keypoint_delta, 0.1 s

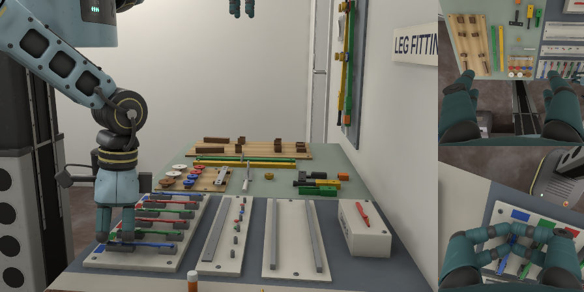R -169 306 618, -8 100 -1, -20 0 98, 0, tips 19 -7 108, 19 7 109, -19 8 109, -19 -8 109. L 59 -93 1083, 0 100 0, -13 0 -99, 112, tips 19 66 131, 19 -66 131, -19 -66 131, -19 66 131. Base. Camera 316, 0 23 97, 100 1 0

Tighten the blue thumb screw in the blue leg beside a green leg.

R501500505488499516513499513t500500500i500499499m500498499r500502499 L500500500 B500500500
